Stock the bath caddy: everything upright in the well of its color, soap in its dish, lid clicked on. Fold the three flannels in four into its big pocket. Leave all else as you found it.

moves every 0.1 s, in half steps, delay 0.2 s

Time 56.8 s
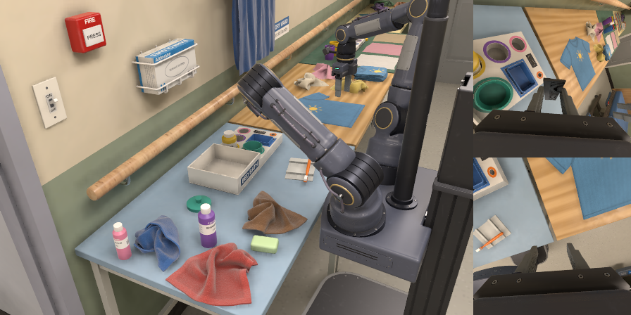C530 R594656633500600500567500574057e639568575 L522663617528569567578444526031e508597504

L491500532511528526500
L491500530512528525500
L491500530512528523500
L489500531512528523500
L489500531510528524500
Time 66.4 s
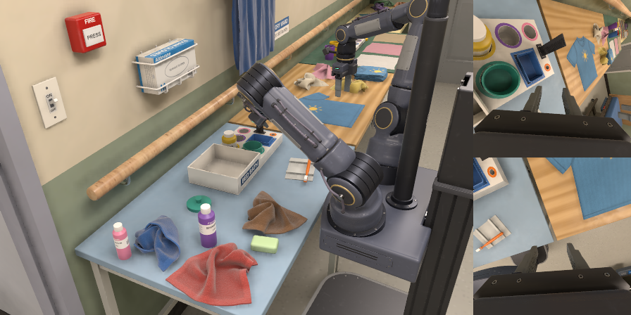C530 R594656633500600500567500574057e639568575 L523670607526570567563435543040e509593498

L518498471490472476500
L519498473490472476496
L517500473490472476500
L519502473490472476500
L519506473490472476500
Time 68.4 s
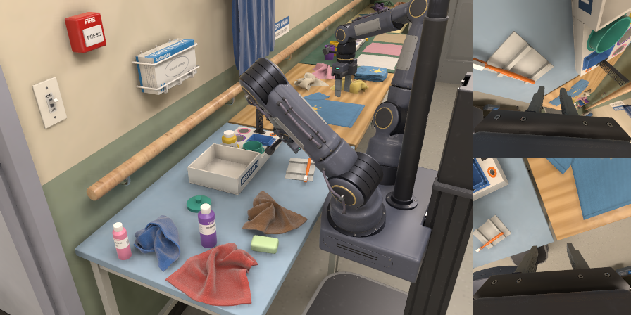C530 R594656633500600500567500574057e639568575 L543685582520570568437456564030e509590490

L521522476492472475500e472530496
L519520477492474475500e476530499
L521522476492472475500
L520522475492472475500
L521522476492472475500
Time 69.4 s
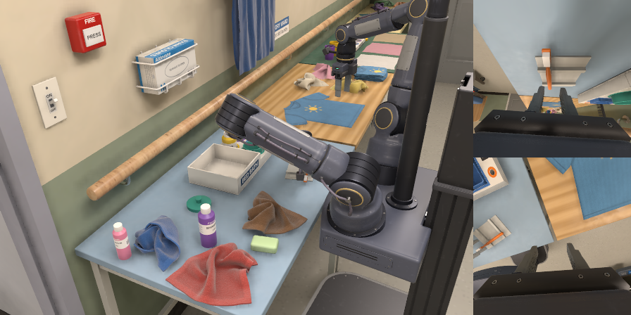C530 R594656633500600500567500574057e639568575 L553696571518570569404497528030e494611489

hold
hold
L501500497
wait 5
L502500499
hold
hold
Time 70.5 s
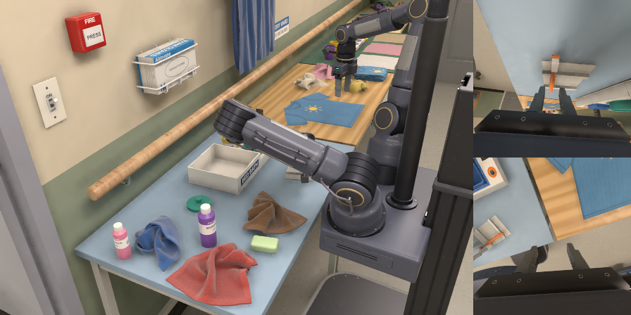C530 R594656633500600500567500574057e639568575 L553697571517571569403500525027e493613489

hold
L500502500499500498500
L502506504
L503512507
L506516508500500500497
L506520510
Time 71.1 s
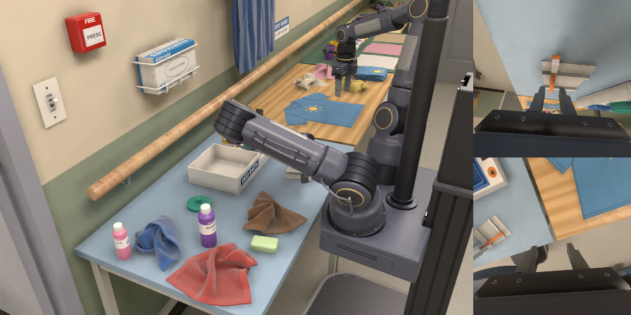C530 R594656633500600500567500574057e639568575 L554698571518571568403501525027e492614491

L505520511
L503520512
L504516509
L503510507
L502504504502500499500
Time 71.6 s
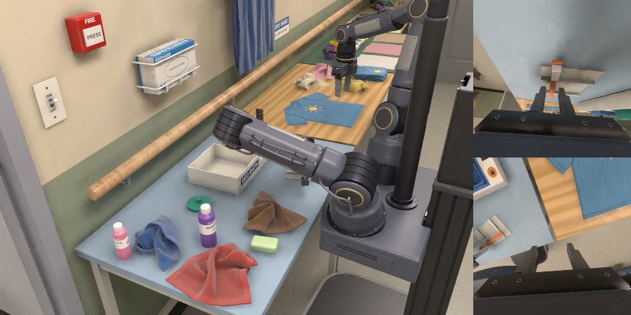C530 R594656633500600500567500574057e639568575 L555704575518571568403501525024e491621495

L501502502
hold
hold
hold
L501498497500500500496
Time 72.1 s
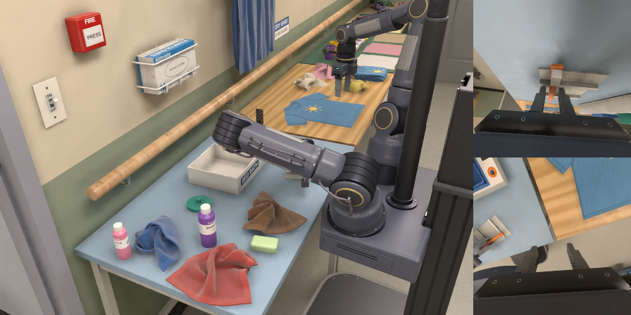C530 R594656633500600500567500574057e639568575 L555705576518570569403501525024e491623496

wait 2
L501500497500500500496
hold
L501500497500500500496
hold
L500498500501500502497
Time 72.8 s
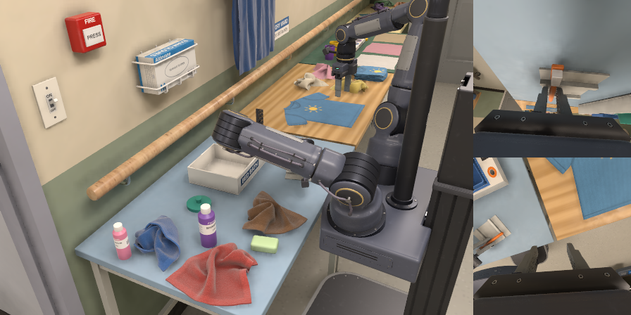C530 R594656633500600500567500574057e639568575 L555705576518571568403501525012e491623496

hold
L501498497500500500497
L501498497
hold
hold
hold
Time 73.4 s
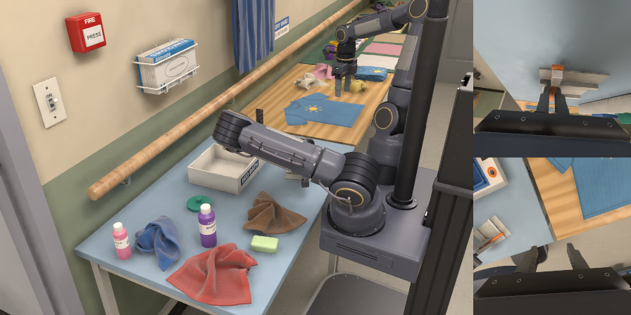C530 R594656633500600500567500574057e639568575 L555705576518571568403501525010e491623496

L501492497
L501484497
L501472497
L500462496
L498452496
L498446496
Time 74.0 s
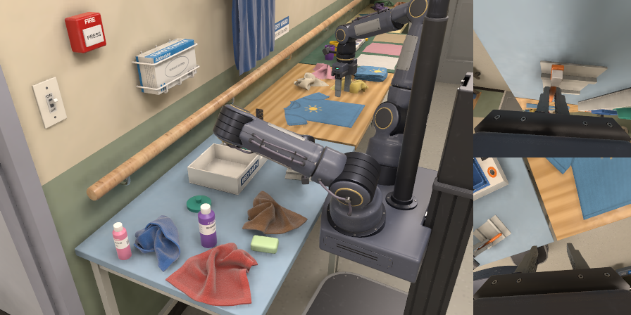C530 R594656633500600500567500574057e639568575 L555700575518571568403501525010e493616494

L499448498502504504500
L498452501503508507500
L494460507503514514500
L492468512505518517500
L492474516507522523500
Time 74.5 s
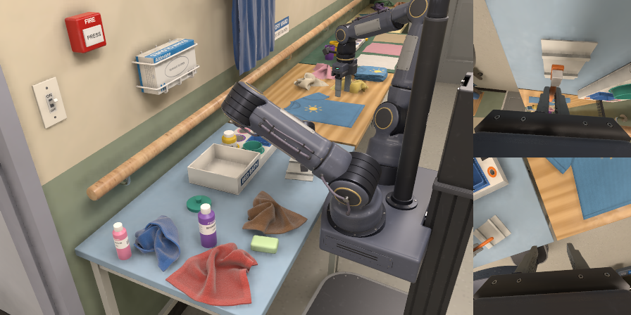C530 R594656633500600500567500574057e639568575 L554688576518571568405495530010e501599490

L488478518506526526500
L488480518507528527500
L489480520507526527500
L490482519506526526500
L490480519506526526500
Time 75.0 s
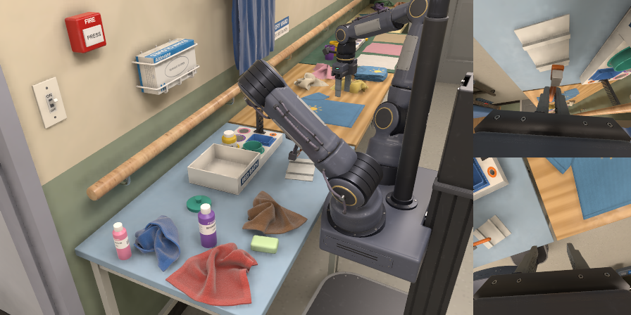C530 R594656633500600500567500574057e639568575 L551682581518571569417473549010e512588491

L490480517507526527500
L490480517507528527500
L490482519509528527500
L489482520509528527500
L488482518507526527500
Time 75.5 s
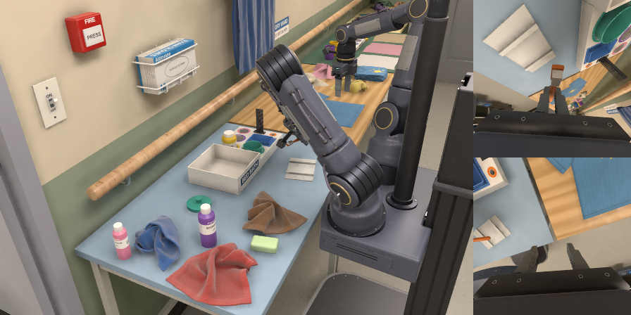C530 R595656633500600500567500574057e639568575 L549677586518571569441452565010e522581493

L490478519506526526500
L490480519506526526500
L488482518506526526500
L490482517507528527500
L490480517507528527500
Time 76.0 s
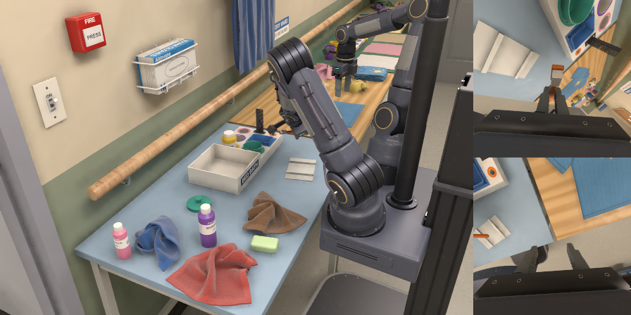C530 R594656633500600500567500574057e639568575 L545673592518571568471437572010e528577495

L490480519509526527500
L490480519509526527500
L490482519506526526500
L490484519506528526500
L489488522507528527500
